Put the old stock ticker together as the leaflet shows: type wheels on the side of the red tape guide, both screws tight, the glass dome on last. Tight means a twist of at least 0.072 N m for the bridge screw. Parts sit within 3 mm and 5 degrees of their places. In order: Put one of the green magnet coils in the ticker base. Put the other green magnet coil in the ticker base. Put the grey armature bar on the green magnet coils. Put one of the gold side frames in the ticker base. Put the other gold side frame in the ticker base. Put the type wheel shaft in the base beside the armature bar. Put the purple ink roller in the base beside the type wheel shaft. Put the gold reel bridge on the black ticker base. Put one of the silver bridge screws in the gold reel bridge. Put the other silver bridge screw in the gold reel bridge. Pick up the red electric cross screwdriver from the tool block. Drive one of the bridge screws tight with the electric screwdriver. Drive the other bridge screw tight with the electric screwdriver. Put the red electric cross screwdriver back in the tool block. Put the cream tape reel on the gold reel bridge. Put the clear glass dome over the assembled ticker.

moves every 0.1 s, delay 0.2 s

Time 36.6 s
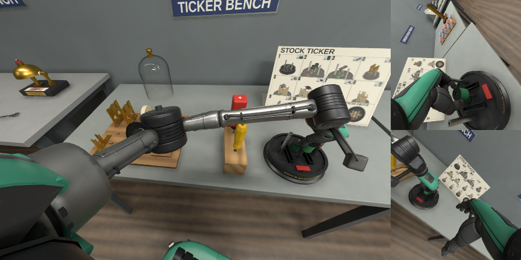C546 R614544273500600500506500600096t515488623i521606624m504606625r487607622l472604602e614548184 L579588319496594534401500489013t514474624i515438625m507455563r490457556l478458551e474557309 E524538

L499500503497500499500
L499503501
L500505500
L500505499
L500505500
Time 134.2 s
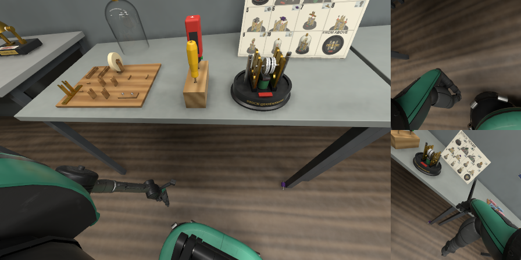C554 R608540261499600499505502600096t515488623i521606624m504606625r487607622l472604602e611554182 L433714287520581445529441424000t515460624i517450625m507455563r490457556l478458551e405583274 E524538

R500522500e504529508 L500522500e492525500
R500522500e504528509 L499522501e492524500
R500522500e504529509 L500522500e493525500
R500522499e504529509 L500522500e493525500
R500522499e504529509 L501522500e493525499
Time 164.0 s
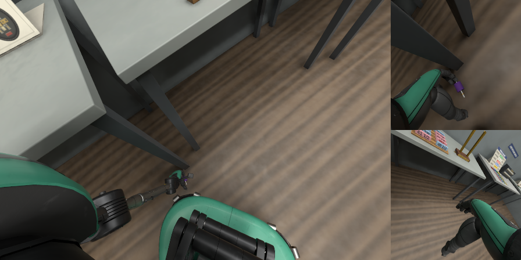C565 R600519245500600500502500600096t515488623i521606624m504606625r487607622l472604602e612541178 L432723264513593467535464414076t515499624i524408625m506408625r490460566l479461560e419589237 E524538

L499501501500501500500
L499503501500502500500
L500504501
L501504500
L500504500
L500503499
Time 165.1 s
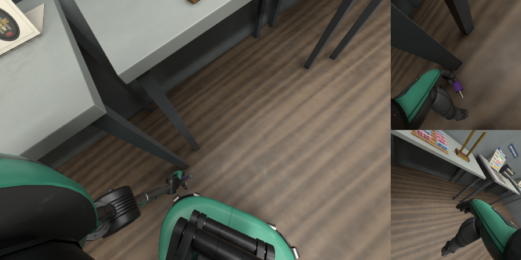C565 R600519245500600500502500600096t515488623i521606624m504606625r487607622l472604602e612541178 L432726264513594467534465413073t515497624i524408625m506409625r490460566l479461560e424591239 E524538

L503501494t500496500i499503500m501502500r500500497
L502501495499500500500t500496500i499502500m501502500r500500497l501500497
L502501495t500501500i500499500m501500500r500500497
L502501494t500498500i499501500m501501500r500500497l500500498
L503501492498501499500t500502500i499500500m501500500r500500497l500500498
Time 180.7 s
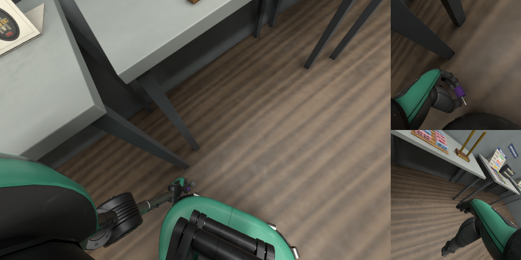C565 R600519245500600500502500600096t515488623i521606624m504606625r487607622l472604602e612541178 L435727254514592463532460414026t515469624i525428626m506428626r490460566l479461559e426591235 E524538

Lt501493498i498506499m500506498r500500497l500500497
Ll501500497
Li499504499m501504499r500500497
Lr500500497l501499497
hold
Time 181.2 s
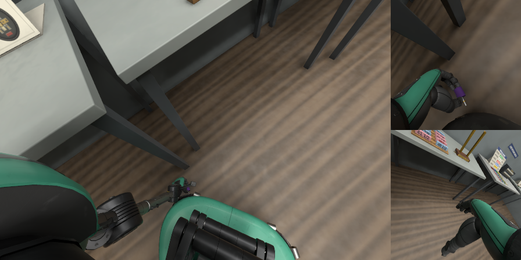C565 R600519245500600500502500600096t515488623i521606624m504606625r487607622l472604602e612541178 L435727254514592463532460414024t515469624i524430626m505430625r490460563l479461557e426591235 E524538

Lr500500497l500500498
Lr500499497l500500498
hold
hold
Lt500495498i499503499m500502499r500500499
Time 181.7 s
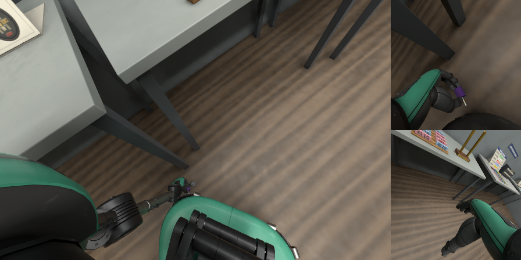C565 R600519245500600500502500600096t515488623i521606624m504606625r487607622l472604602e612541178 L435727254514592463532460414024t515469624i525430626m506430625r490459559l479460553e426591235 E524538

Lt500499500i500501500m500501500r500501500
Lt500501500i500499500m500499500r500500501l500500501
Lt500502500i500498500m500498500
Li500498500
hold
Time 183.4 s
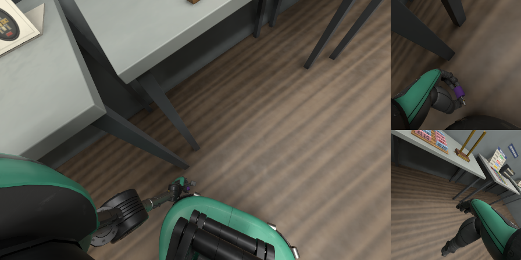C565 R600519245500600500502500600096t515488623i521606624m504606625r487607622l472604602e612541178 L435728255514592463532460414029t515471624i525427626m505428625r490459559l479460554e430592237 E524538

Lm501499500
hold
hold
Lt501499500i499497500m501497500
Lm501497501
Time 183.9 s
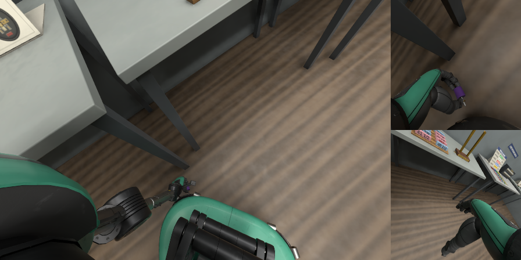C565 R600519245500600500502500600096t515488623i521606624m504606625r487607622l472604602e612541178 L434729255514592463532461414029t515472624i525429625m505429625r490459559l479460554e431592238 E524538

Li499496500
Lm501496501
L500500501
Lt500501500i498497501m502497501r500501504l500501503
Lt500496499i499501500m501501500r500500506l500501505
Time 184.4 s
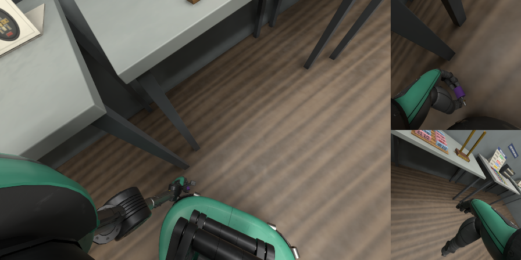C565 R600519245500600500502500600096t515488623i521606624m504606625r487607622l472604602e612541178 L434729255514592463532460414029t515472624i525428625m505429625r490459559l479460554e431592238 E524538

Lt501492498i499503499m501503499r500500503l500500502
Lt501490498i498503499m501503499r500499498l501499498
L500500500
Lr500500497l501499498
Lr499500497l500499498
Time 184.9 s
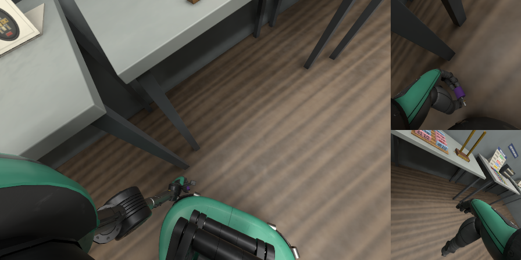C565 R600519245500600500502500600096t515488623i521606624m504606625r487607622l472604602e612541178 L434729255514592463532460414028t515473624i525429625m505430624r491459561l479460555e432592238 E524538

hold
Lr500499497l500500498
hold
L500499499r500499498l500499498
hold
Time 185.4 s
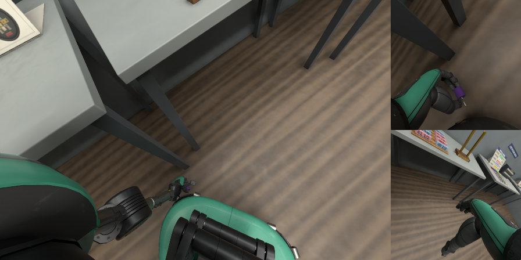C565 R600519245500600500502500600096t515488623i521606624m504606625r487607622l472604602e612541178 L434729255514592463532461414028t515473624i525429625m505430624r490459558l479460552e432592238 E524538

L500499500
L500498501r499499499
L500497501
L500496500
L500495500
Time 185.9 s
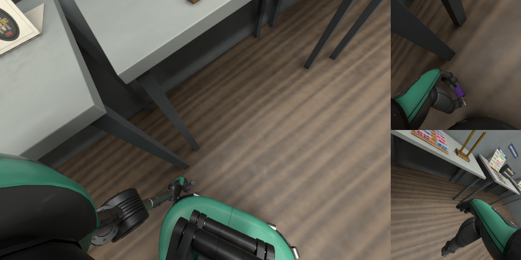C565 R600519245500600500502500600096t515488623i521606624m504606625r487607622l472604602e612541178 L434728255514592463532461414028t515471624i525428625m505429625r490458556l478458551e429592236 E524538

L500495500
L499494500
L500494500
L500493500
L501494500
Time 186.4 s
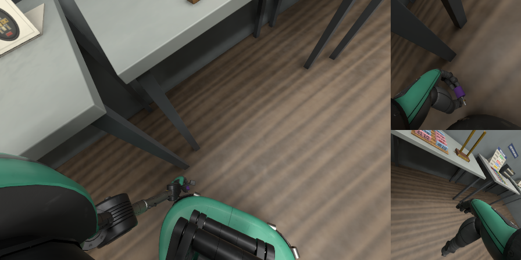C565 R600519245500600500502500600096t515488623i521606624m504606625r487607622l472604602e612541178 L434725255514592463532460414028t515471624i525428625m505429625r489458556l478458551e422590234 E524538

L500496500
hold
L499499500
hold
hold
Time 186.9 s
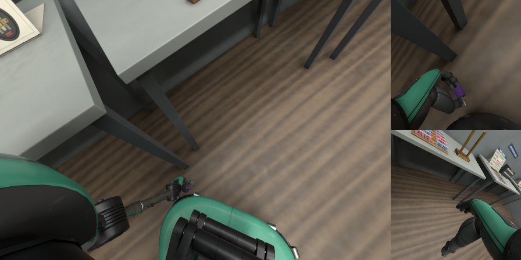C565 R600519245500600500502500600096t515488623i521606624m504606625r487607622l472604602e612541178 L435724255514592463532460414028t515471624i525428625m505429625r489458556l478458551e418589232 E524538

hold
hold
hold
L501499501
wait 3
B499501501
B496503504
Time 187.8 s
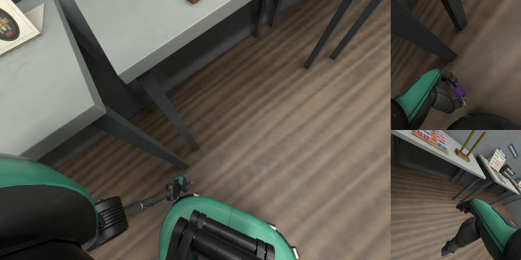C565 R600519245500600500502500600096t515488623i521606624m504606625r487607622l472604602e612541178 L435724255514592463532460414028t515471624i525428625m505429625r489458556l478458551e418589232 E524538

B490508510
B483513517
B476519523
B470523530
B464527536
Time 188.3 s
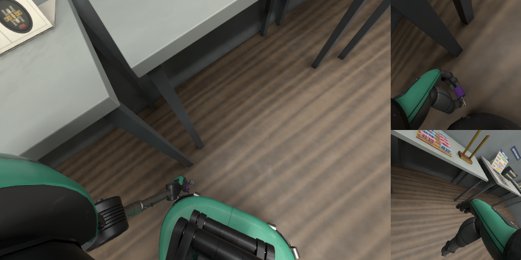C565 R600519245500600500501500600096t515488623i521606624m504606625r487607622l472604602e612541178 L434723255514592463532460414028t515471624i525428625m505429625r489458556l478458551e418589232 E524538

B458531541
B453535545
B448538550
B445539553
B442541555
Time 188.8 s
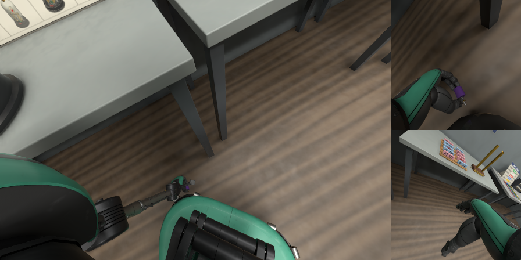C565 R600519245500600500501500600096t515488623i521606624m504606625r487607622l472604602e612541178 L435723255514592463532460414028t515471624i525428625m505429625r489458556l478458551e418589232 E524538

B441542557
B439544559
B439544559
B440543557
B442541556
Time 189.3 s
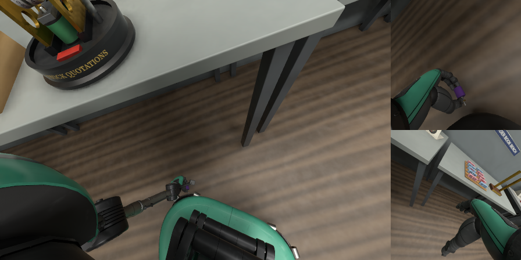C565 R600519245500600500501500600096t515488623i521606624m504606625r487607622l472604602e612541178 L435724255514592463532460414028t515471624i525428625m505429625r489458556l478458551e418589232 E524538

B445540553
B448538550
B452535546
B457531542
B463528537
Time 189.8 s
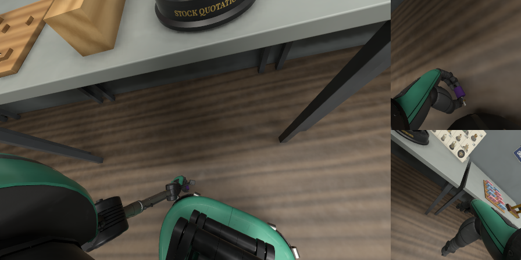C565 R600519245500600500501500600096t515488623i521606624m504606625r487607622l472604602e612541178 L435724255514592463532460414028t515471624i525428625m505429625r489458556l478458551e418589232 E524538

B469524531
B475519525
B482514518
B489509511
hold
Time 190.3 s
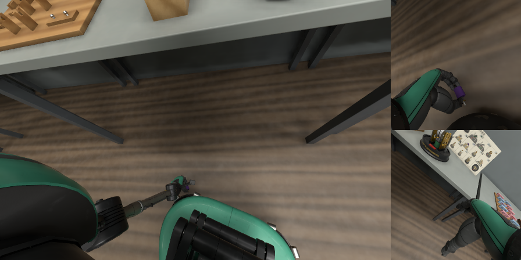C565 R600519245500600500502500600096t515488623i521606624m504606625r487607622l472604602e612541179 L435724256514592463532460414028t515471624i525428625m505429625r489458556l478458551e418589233 E524538

hold
hold
hold
hold
hold
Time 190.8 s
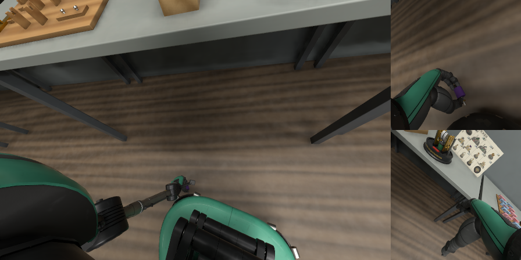C565 R600519245500600500502500600096t515488623i521606624m504606625r487607622l472604602e612541178 L435723255514592463532460414028t515471624i525428625m505429625r489458556l478458551e418589232 E524538

hold
L499492506500502500500
L497483513501504500500
L495472522502506500500
L495464526502507500500
L496458530502508501500
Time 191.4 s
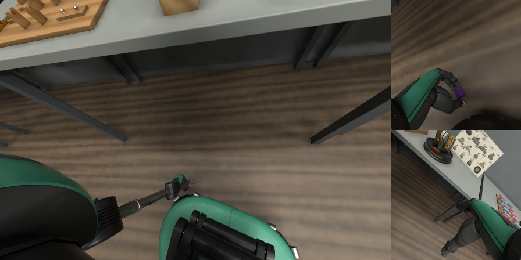C565 R600519245500600500502500600096t515488623i521606624m504606625r487607622l472604602e612541178 L434719259512592463529461412028t515471624i525428625m505429625r489458556l478458551e410586233 E524538

L497455528502509501500
L498454527502510500500e463471519
L499452526502510499500
L501451523502511500500
L504450520502511500500
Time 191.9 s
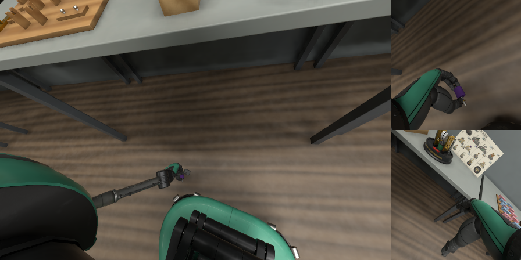C565 R600519245500600500502500600096t515488623i521606624m504606625r487607622l472604602e612541178 L432698273506594466516465408028t515471624i525428625m505429625r489458556l478458551e390572240 E524538

L506449518502511500500
L507448516502511499500
L508448513502511499500e481463523
L510448512502511499500
L511447511502511500500
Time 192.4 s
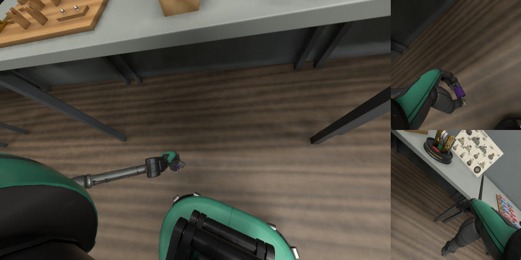C565 R600519245500600500502500600096t515488623i521606624m504606625r487607622l472604602e612541178 L434672282500595469498469405028t515471624i525428625m505429625r489458556l478458551e378555249 E524538

L511447511502511500500
L511447510502511499500
L511448510502511499500
L510449510502510499500
L510451510502510500500
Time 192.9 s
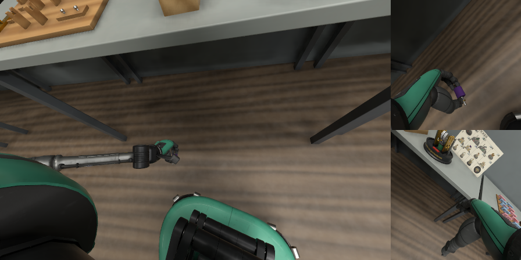C565 R600519245500600500502500600096t515488623i521606624m504606625r487607622l472604602e612541178 L439646287495596473480473406028t515471624i525428625m505429625r489458556l478458551e373534260 E524538

L508458508501509500500
L507468506501507500500
L504482503
hold
L499499500
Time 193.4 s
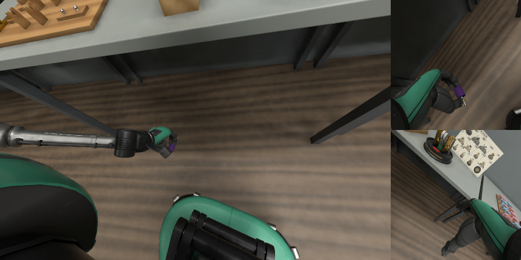C565 R600519245500600500502500600096t515488623i521606624m504606625r487607622l472604602e612541178 L443626291491597478466476409028t515471624i525428625m505429625r489458556l478458551e375516268 E524538

hold
hold
R500498499 L500498500
R499493499e499494499 L501493501e498496496
R499487498501500500500e498488498 L501486501e496493491
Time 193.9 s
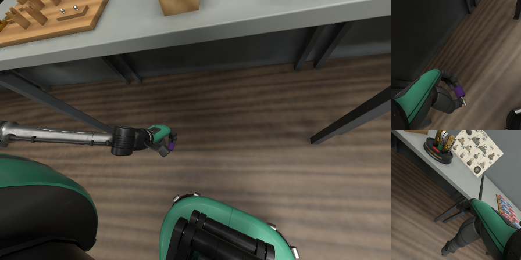C565 R600519245500600500502500600096t515488623i521606624m504606625r487607622l472604602e612541178 L443625291491597478466476409028t515471624i525428625m505429625r489458556l478458551e375515268 E524538

R499480498e497481495 L500480501501500499500e493491486
R499478498e496477494 L499478500501500499500e493489485
R500472499501500499500e496470493 L500473501e494485485
R500469499e497467492 L500470500e494482486
R500473499e497469493 L500472500e495485486
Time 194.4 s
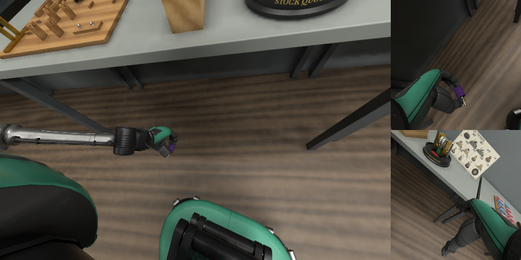C562 R601521248500600501503499600096t515488623i521606624m504606625r487607622l472604602e612542179 L445627297492597479465477409028t515471624i525428625m505429625r489458556l478458551e375520269 E524538

R499477500e496473493 L500476500501500500500e495488486
R500478500e496475494 L500478500e495490486
R500478500e496475494 L499479500e496490486
R500480500e495476494 L499480499e497491487
R500479500e495475493 L500479500e497489487
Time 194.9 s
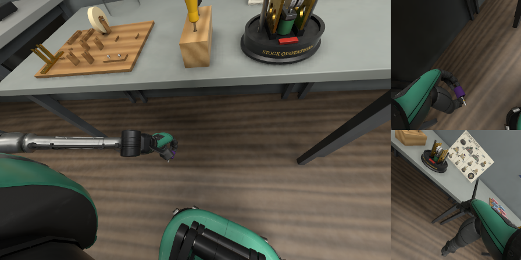C558 R604526253501600501504499600096t515488623i521606624m504606625r487607622l472604602e612545181 L449632305492598480463478410028t515471624i525428625m505429625r489458556l478458551e376531271 E524538

R500477500e496473493 L500477500e498488488
R500478500e496474493 L499478500e498488488
R500478500e497474494 L499478500e499487489
R500479500e496475494 L500479500e499487490
R500478500500500500500e497474494 L500479499e500487490
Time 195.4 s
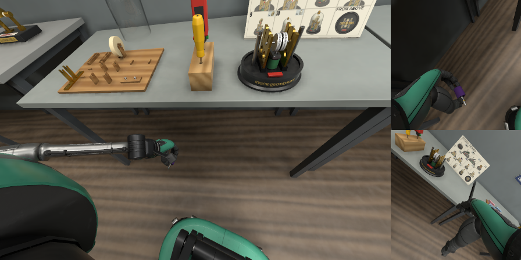C554 R607532259501600501505499600096t515488623i521606624m504606625r487607622l472604602e612548184 L452638312491597479462478410028t515471624i525428625m505429625r489458556l478458551e378542273 E524538

R499480500e496475494 L500480499e500488490
R500479501e497473494 L500478500e500486491
R500479501e497474494 L499479500499500500500e500486491
R501480501500500500500e497475494 L500479500e501487491
R500480500e497474495 L500479499e501486491
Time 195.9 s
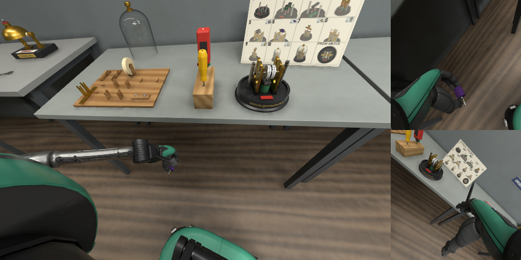C550 R610537265501600501506499600096t515488623i521606624m504606625r487607622l472604602e613550186 L456642319491597479462478410028t515471624i525428625m505429625r489458556l478458551e380550275 E524538

R500479500e497474495 L500479499e501486492
R500479500500500500500e498473495 L499479499500500501500e501486492
R501482501e498475495 L499481499e502487492
R501485501e496479496 L499485499i499505499m500504499r500499500e503489492
R500491501500500500500e497486497 L500491499499500500500e503494493
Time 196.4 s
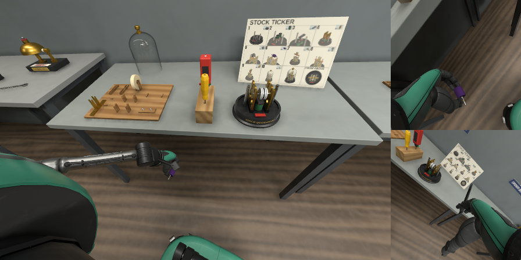C547 R613541270501600500506500600096t515488623i521606624m504606625r487607622l472604602e614551188 L458646324490597479461477411025t515469624i524428625m506429625r489458556l478458551e383557277 E524538

Re498493499 Le502499495
R500501501499500501500
hold
R500498500500500500500
hold
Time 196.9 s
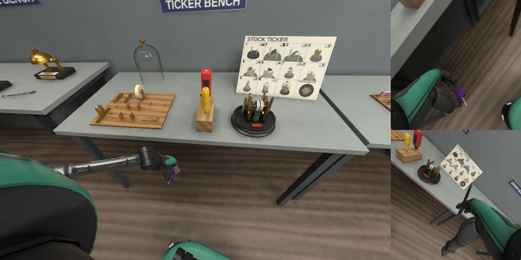C546 R614545273500600499506501600096t515488623i521606624m504606625r487607622l472604602e614554190 L459650327490597478461476411025t515469624i524429625m505430624r490457556l478458551e385563278 E524538

hold
L501489500501502500500
L502479500501504499500
L503466499502506499500
L503459499502507499500
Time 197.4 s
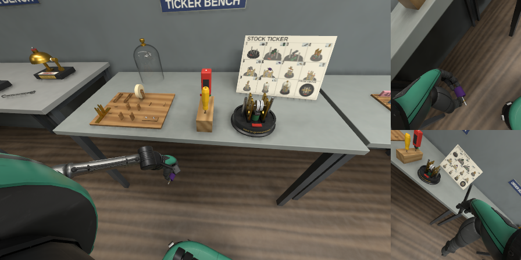C546 R614544273500600500506500600096t515488623i521606624m504606625r487607622l472604602e614554190 L459648327490597479460476412025t515469624i524429625m505430624r490457556l478458551e384560279 E524538

L504453499502508499500
L504452499502508498500
L505452499502509498500
L506452500502509499500
L507452501502509499500
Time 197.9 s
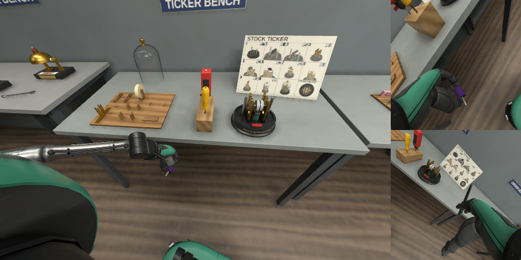C546 R614544273500600500506500600096t515488623i521606624m504606625r487607622l472604602e614554190 L461627326490598484448481416025t515469624i524429625m505430624r490457556l478458551e380540282 E524538

L507452500501509498500
L507454500501510498500
L507455501501510499500
L507463502501508499500
L506471501501506499500
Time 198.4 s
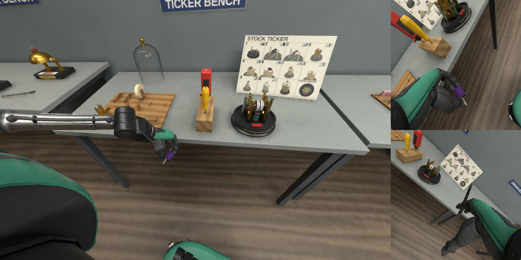C546 R614544273500600500506500600096t515488623i521606624m504606625r487607622l472604602e614554190 L464603327490599489435485426025t515469624i524429625m505430624r490457556l478458551e380520282 E524538

L503484501t499494498
hold
hold
hold
hold
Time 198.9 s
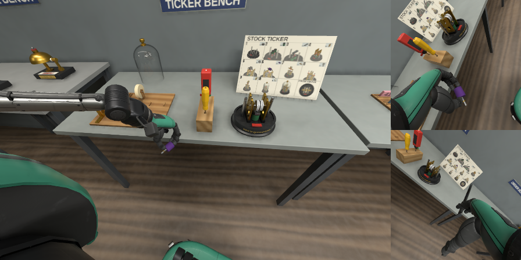C546 R614544273500600500506500600096t515488623i521606624m504606625r487607622l472604602e614554190 L466594327490599491430487430025t514469624i524429625m505430624r490457556l478458551e380516281 E524538

hold
L500500499
L499500499
hold
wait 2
B502502500
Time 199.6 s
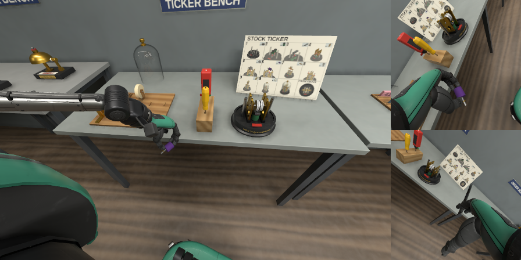C546 R614544273500600500506500600096t515488623i521606624m504606625r487607622l472604602e614554190 L466594327490599491430486430025t514469624i524429625m505430624r490457556l478458551e380515280 E524538

Lt501493499i499504500 B507508500
B516517499
B524527499
Li499505499m501504499 B532534498
R498500505 B537540498
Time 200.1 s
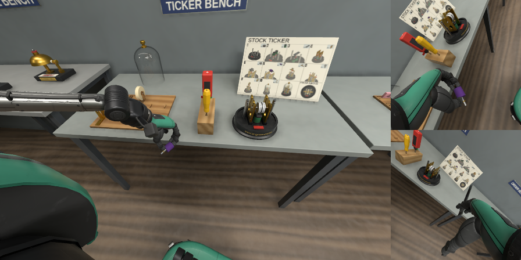C546 R614544273500600500506500600096t515488623i521606624m504606625r487607622l472604602e613554191 L466593327490599491430487430025t515469624i524429625m505430624r490457556l478458551e380515282 E524538

B541543497
Lt501492498i499505499m500505499 B542545498
B541545498
B539542498
B534537498
